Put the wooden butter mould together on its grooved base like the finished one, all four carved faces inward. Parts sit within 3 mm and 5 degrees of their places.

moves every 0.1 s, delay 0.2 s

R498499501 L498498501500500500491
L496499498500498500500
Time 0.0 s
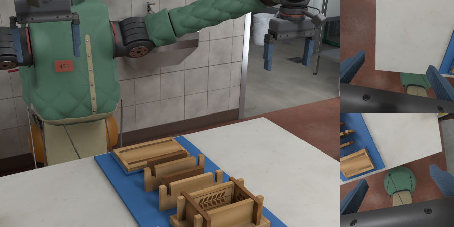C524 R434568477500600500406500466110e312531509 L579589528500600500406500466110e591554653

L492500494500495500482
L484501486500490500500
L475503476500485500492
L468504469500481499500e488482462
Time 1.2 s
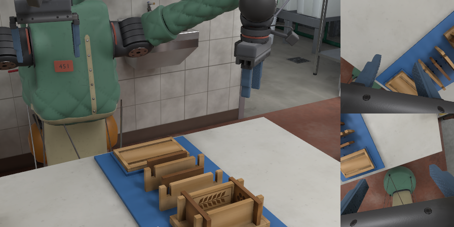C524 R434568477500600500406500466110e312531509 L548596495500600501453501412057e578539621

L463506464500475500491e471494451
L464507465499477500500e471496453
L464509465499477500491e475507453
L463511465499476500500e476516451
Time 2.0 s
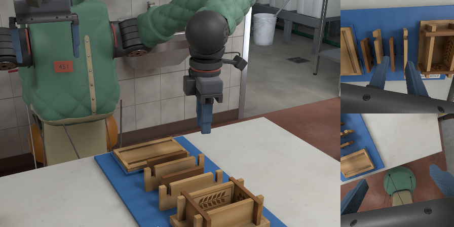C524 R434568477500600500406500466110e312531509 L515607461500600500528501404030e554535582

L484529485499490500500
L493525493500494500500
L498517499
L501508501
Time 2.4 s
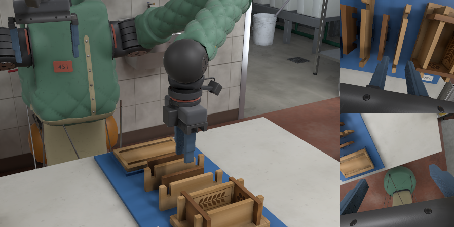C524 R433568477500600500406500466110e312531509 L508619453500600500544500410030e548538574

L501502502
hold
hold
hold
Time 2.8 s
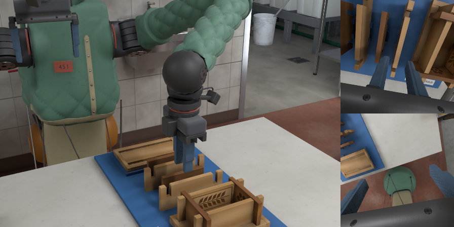C524 R433568477500600500406500466110e312531509 L508622453500600500545500411030e548541572

hold
hold
L500497502
L500497503
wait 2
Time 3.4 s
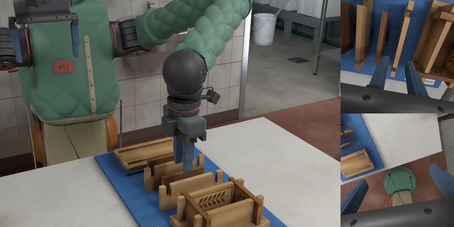C524 R433568477500600500406500466110e312531509 L508622453500600500545500411030e548541572

hold
L501503501
L502509501
L503518502499500500500e499513490
L503524502e500515490
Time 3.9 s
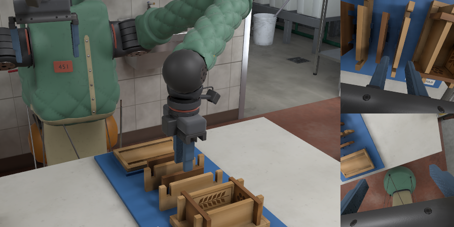C524 R433568477500600500406500466110e312531509 L508623453500600500545500411030e548542572

L503523502e500517489
L503519501e499516490
L502512501
L501507502500500500470
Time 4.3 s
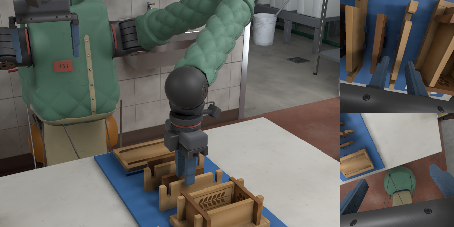C524 R433568477500600500406500466110e312531509 L509632454500600500545500411030e549544571

hold
hold
hold
L500497501
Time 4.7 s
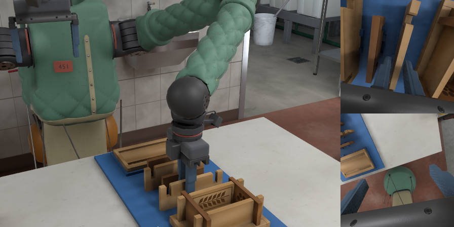C524 R433568477500600500406500466110e312531509 L510636454500600500545500411011e550546570

L500491501
L500482501
L499470503500502500500
L498462506500507500500e496493501
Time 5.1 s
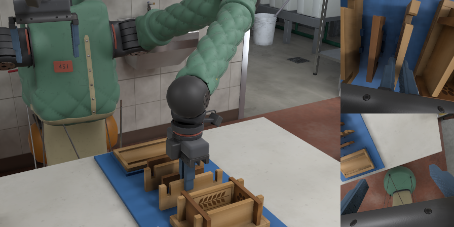C524 R433568477500600500406500466110e312531509 L510635454500600500545500411009e550546571

L495466514500518500500e501494505
L492475524501530500500e508500507
L491484529502539501500e512505509
L490490531502543501500e512508508
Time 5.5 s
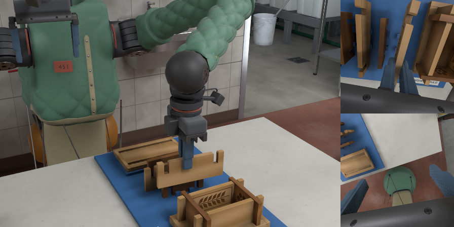C524 R433568477500600500406500466110e312531509 L508622457500600500532500405009e551541575

L489494533502544500500e513510507
L488495533502545499500e512509507
L488497532502544499500e511510506
L489498532502544499500e511511506
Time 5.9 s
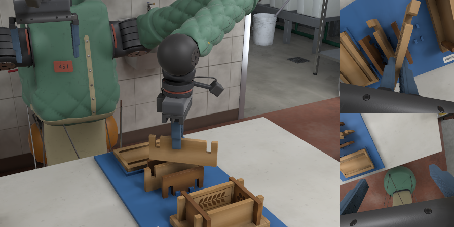C524 R433568477500600500406500466110e312531509 L504617469500600502471502404009e557541582

L489498533502544499500e511510506
L489499532502544498500e510509506
L489499532501545498500e510509507
L489499531501544499500e510509508
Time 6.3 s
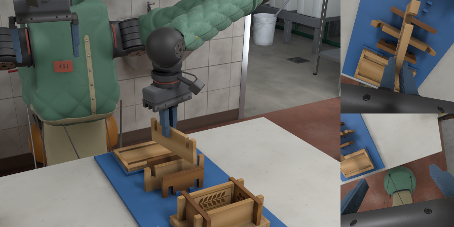C524 R433568477500600500406500466110e312531509 L499617483504600503418505443009e563543588

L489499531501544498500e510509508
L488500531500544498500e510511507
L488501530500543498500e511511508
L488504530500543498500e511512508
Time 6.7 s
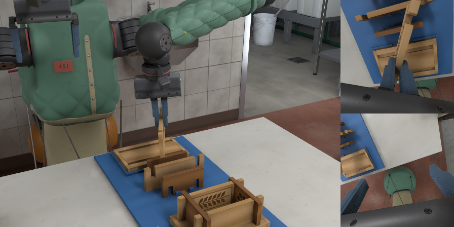C524 R434568477500600500406500466110e312531509 L494617497508600500401508508009e569545595

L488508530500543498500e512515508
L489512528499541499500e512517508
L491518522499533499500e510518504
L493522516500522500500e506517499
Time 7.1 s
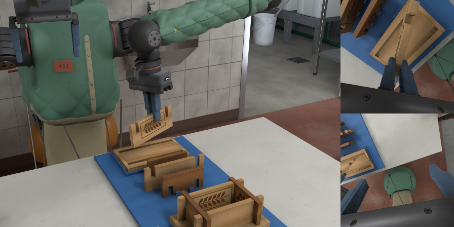C524 R433568477500600500406500466110e312531509 L489619509509599493427511567009e574549600

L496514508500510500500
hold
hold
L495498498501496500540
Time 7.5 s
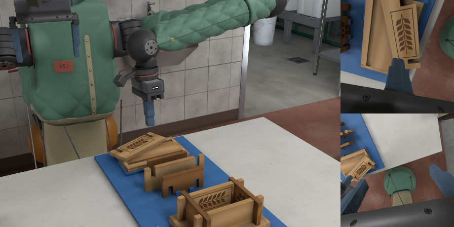C524 R434568477500600500406500466110e312531509 L486627516507599489455513588000e578554603

L490499493502492501540
L481499486503486503540
L475500481504480504540
L474502480504479504540e479499467
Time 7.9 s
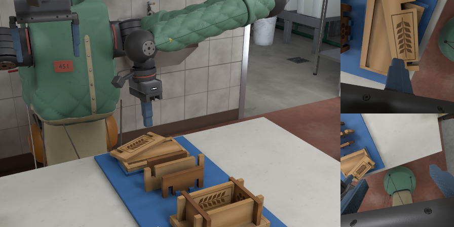C524 R434568477500600500406500466110e312531509 L484627515507599491450511586000e576554600

L477503483503482504540e482500473
L485505490501488503524
L493507496500494502500
L498504500500498501500
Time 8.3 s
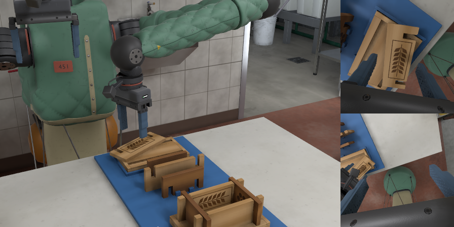C524 R434568476500600500406500466110e312531509 L474629506502600498427503568080e568552588

hold
L500499501
hold
hold
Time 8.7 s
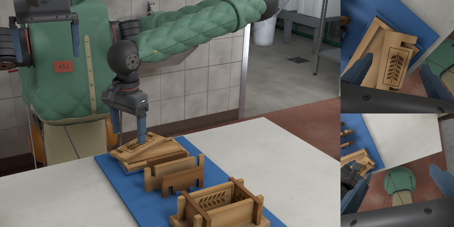C524 R433568477500600500406500466110e312531509 L472631505501600499423501564084e567553586

hold
L500507501
L500515501
L500519500500499500500
L500518500e499511492
L500515501e498508493
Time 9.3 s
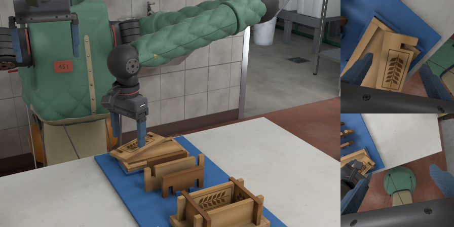C524 R433568477500600500406500466110e312531509 L472635505501600499423501564084e567555585

L500508501500500500460
L500503501500500500460
L500500501500500500460
L500498501500500500460
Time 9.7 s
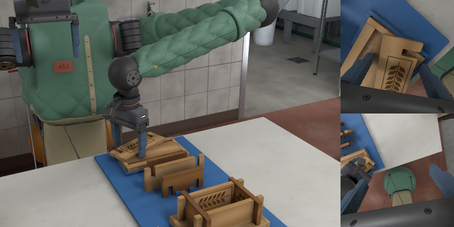C524 R433568477500600500406500466110e312531509 L472641505501600499423501563084e567558583

L500497501500500500490
L500491501500500500490
L500482501500500500490
L500468501
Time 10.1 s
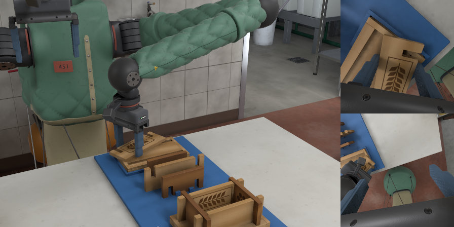C524 R433568477500600500406500466110e312531509 L472642505501600499423501564061e567558583

L499456501500500501500e497485505
L500450500501496504500e500486508
L501453499502491509500e505495510
L503460495503484517500e514509514
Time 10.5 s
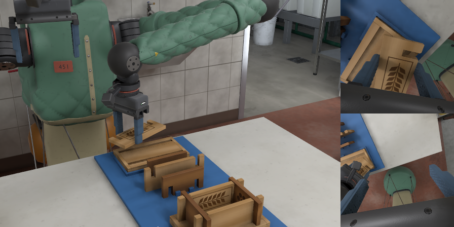C524 R433568477500600500406500466110e312531509 L472626505499600499422500563061e567551588

L504468492503478525500e522522519
L505477489500475529500e527531524
L506480487496473530500e528533529
L505482487493474529500e527533531
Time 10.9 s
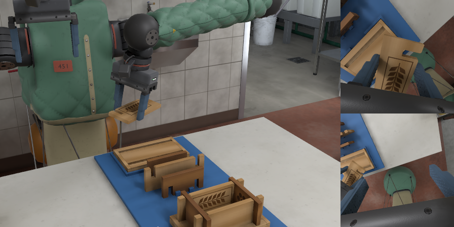C524 R433568477500600500406500466110e312531509 L473612502476597500413478544061e573554595

L506482486490474528500e525531533
L506484487489477523500e519524529
L505486488489480519500e514519523
L503490492491487512500
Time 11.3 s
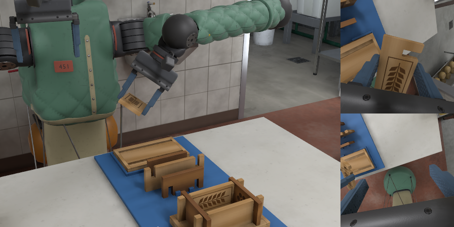C524 R434568477500600500406500466110e312531509 L476604496442577475419443514061e585566610

L502494495494492507500
L500497498497496503500
L498498500499499501500
hold
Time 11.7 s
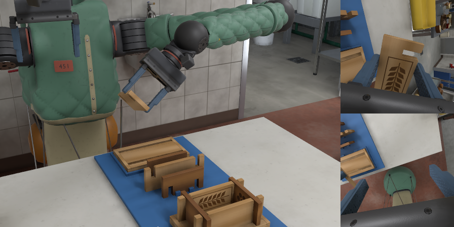C524 R434568477500600500406500466110e312531509 L478600492436560452430429506061e590571619

hold
hold
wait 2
L497499500
hold
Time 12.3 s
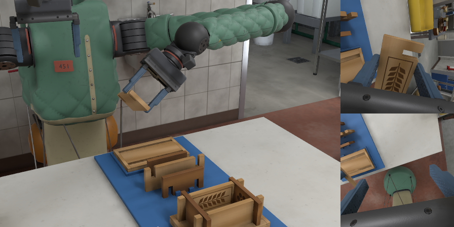C524 R434568477500600500406500466110e312531509 L478600492436559451430428505061e590571619

hold
L498498501
hold
R499499502500500499480
R502501505499499496500
R506505510499499492463
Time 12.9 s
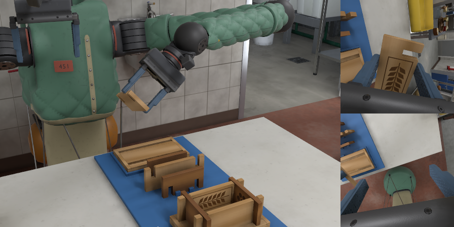C524 R434568477500600500406500466110e312531509 L478600492436559451430428505061e590571619

R512509519498498486500
R518514526497497480480
R523517532495496474500e475528495
R526518535495496472479e474529496
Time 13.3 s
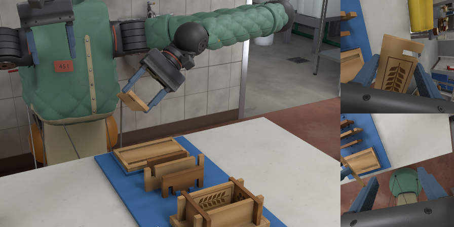C524 R438571483516599498408514463060e305537508 L478600491436559451430428506061e590571619

R528519537495495471500e478532494
R530522533496495474500e486532491
R531524525497497479500e499528488
R532527518498498485500e510521486
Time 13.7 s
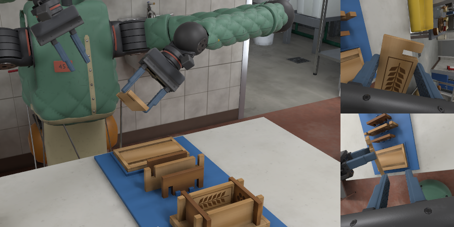C524 R449579496549587493420542456030e296545507 L478599492436559451430428506061e590571619

R528526510499498491500e517515486
R522521504
R514513502500500498500
R507507501500500499500
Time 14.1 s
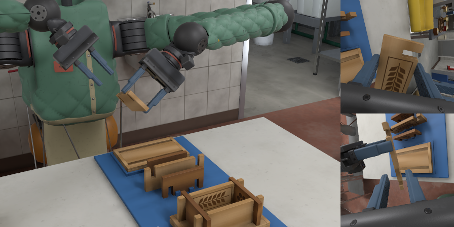C524 R462590503568573493433557452030e298553503 L478600491436559451430428505061e590571619

R502503501
hold
hold
hold
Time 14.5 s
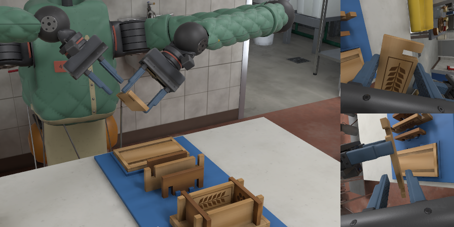C524 R466595504569572493434558452030e302554501 L478600492436559451430428506061e590571619

hold
R498498501
R497497501
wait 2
R504504501
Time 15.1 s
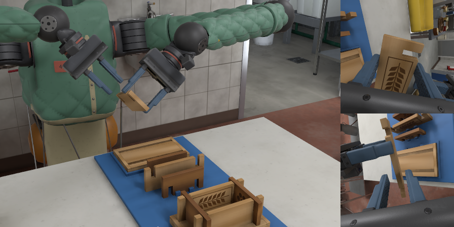C524 R466594503569572493434558452030e302554501 L478600492436559451430428505061e590571619

R509509500
R512512499
R513513499
R511510500
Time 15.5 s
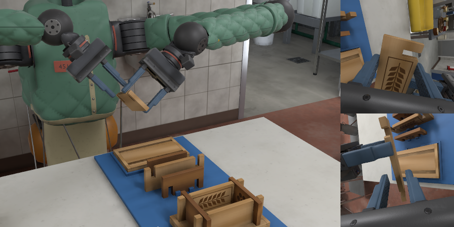C524 R469597503569572493434558452030e304555500 L478600492436559451430428505061e590571619

R506506500e510504495
Re505503497
R499499501
hold
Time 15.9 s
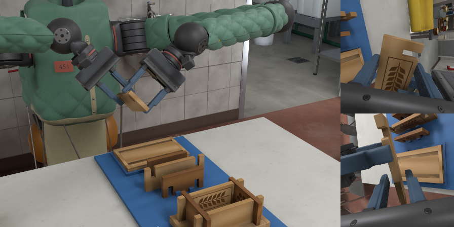C524 R473602503569572493434558452030e309556498 L478600491436559451430428505061e590571619

R499499501500500499470
hold
hold
hold
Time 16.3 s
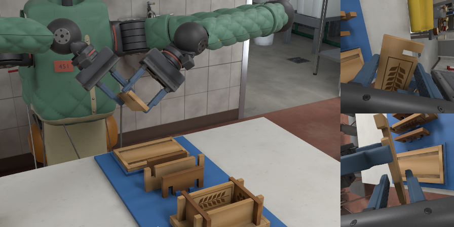C524 R473602503569572493435559452022e309556497 L478600491436559451430428505061e590571619

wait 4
L499498501500500500515
hold
hold
hold
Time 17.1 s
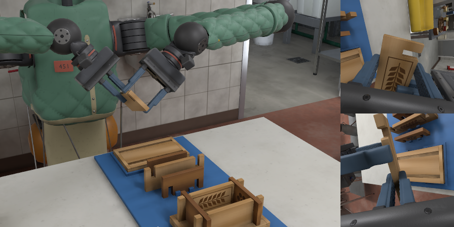C524 R473602503569572493435559452009e309556497 L478600492436559451430428505061e590571619

L498499501
hold
L501496503
L506492506
L515485513500499499500
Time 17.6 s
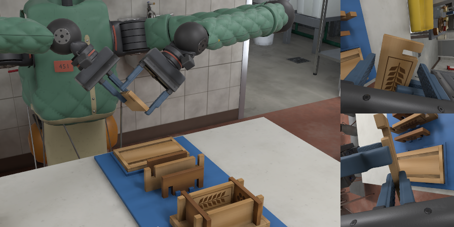C524 R473602503569572493435559452009e309556497 L478600492436559451430428505076e590571619

L527479520502499498500e507499524
L537478523505499495500e506496526
L545483523508498491500e504494523
L548489522511497488500e502491519
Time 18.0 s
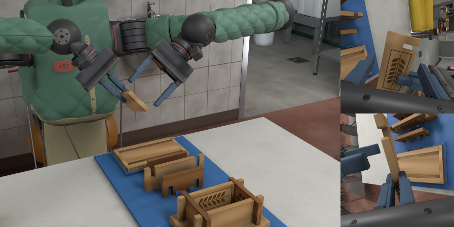C524 R473602503569572493435559452009e309556497 L485594497437560451429429504076e592570627

L551492522513497486500e500490514
L553494522514497484500e499489511
L554494522514496484500e498489508
L554494522514496484500e498490505
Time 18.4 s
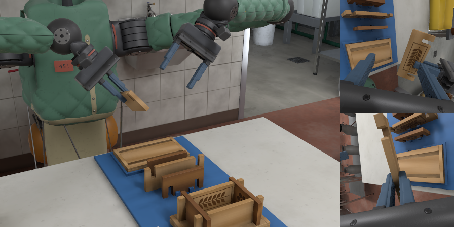C524 R473602503569572493435559452009e309556497 L506589507449576460419442491076e593567639

L556495522515496483500e497489502
L554495521515496483500e496487499
L553494521515496483500e496488498
L549494520514497484500e497491497
